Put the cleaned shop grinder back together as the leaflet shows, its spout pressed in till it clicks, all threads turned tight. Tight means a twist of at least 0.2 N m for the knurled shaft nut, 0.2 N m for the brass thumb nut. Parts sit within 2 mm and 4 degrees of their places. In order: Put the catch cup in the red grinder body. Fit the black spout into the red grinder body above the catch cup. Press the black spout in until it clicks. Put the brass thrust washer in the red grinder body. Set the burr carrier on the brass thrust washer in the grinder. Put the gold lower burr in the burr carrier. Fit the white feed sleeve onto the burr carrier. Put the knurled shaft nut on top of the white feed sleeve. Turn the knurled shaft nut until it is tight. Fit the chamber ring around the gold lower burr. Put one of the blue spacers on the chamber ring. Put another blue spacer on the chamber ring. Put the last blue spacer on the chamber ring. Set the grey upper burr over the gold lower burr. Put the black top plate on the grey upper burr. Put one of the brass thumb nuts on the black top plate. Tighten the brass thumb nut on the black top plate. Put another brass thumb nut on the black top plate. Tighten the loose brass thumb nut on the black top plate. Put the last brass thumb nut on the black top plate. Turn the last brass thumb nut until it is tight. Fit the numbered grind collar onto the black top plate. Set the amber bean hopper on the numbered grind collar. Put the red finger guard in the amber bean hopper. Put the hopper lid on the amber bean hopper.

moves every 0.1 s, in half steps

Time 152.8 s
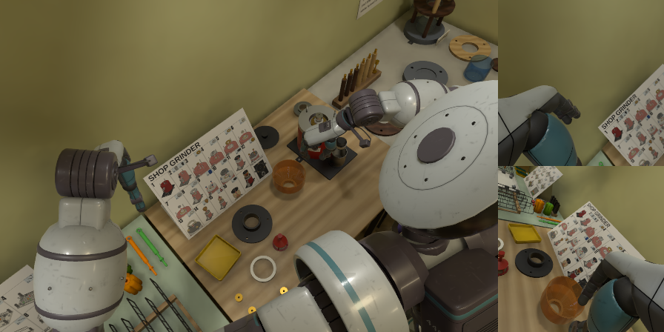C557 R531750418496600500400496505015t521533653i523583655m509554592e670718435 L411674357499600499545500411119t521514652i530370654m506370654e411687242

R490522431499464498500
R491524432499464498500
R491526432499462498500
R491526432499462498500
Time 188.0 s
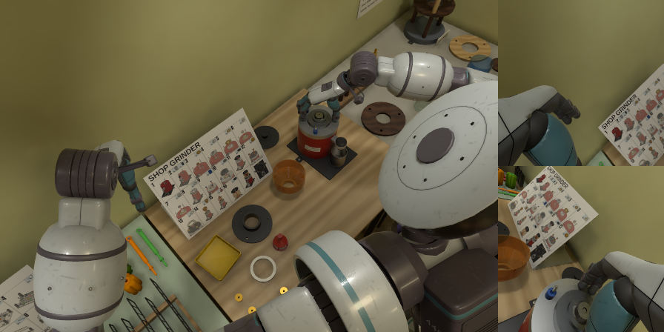C557 R540754465500600499402500522093t522501653i533614655m509615654e675709435 L411674357500600499545500411119t521514652i530370654m506370654e411687242

R497460495t500504500i500497500m500496500
R493454488t500505500i500496500m500495500
R481466469t500505500i500496500m500495500
R466488441t500505500i500496500m500495500
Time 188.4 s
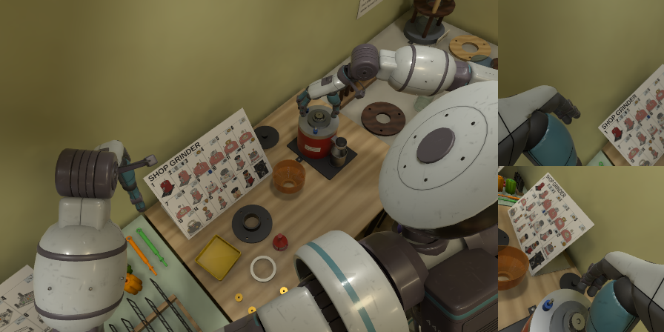C557 R538745462499600499402500522084t522506653i533610655m509610655e674706437 L411674357499600499545500411119t521514652i530370654m506370654e411687242

R455506420t500509500i500496500
R451514413t500501500i500499500m500499500
R449516414t500503500i500498500m500498500e456520515
R447518415500500500500t499498500i501500500m500499500e448522517
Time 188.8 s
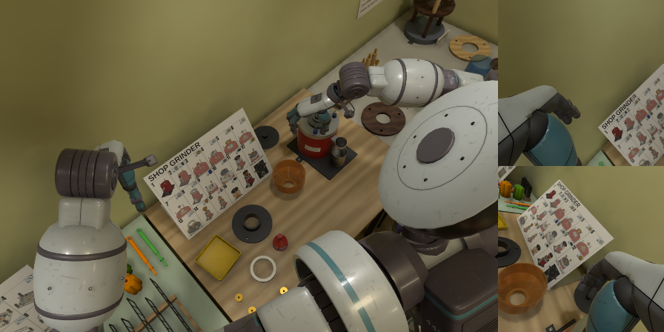C557 R527747444500600499402500522076t522510653i533607655m509607655e666711440 L411674357499600499545500411119t521514652i530370654m506370654e411687242

R447518417
R443522419
R439522421t500499500
R439524424i499500500
